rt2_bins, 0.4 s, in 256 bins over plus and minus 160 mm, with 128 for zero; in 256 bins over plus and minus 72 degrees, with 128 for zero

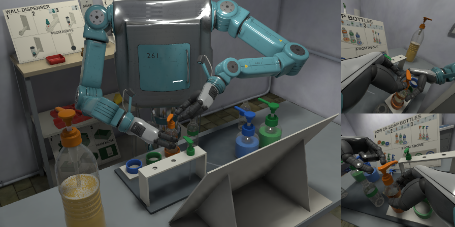R 471 0 83, -40 72 -57, 89 46 -5, 31, tips 15 23 124, 24 69 126, 6 69 125. L 465 35 166, 4 -82 -56, -100 -4 0, 11, tips 16 -29 125, 15 -65 125, 7 -45 63. Base. Camera 1445 -40 707, -88 4 -48, 6 100 -2

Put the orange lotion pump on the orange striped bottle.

0 128 128 128 128 128 128 212 128 128 128 128 128 128 128 128 128 128 133 162 128 128 128 180 128 135 128 128 122 128 127 129 134 128 128 128
